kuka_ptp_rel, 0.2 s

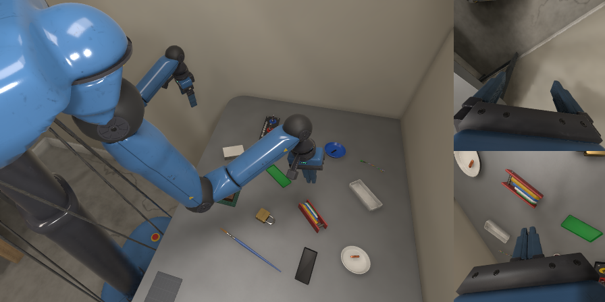R joints 20 12 108 -11 -103 -50, 505 -414 109, 19 -26 -95, -40 86 -32, 5. L joints 5 12 100 0 -105 -19, 526 254 57, 12 1 -99, 24 97 4, 94. Torso joints 728. Base. Camera -10 -620 834, 42 50 -76, 72 -69 -5

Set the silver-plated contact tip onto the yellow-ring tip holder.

R: PTP_REL {A1 -4.67, A2 -2.34, A3 2.75, A4 3.17, A5 3.22, A6 8.94}
R: GRIP(0.0)
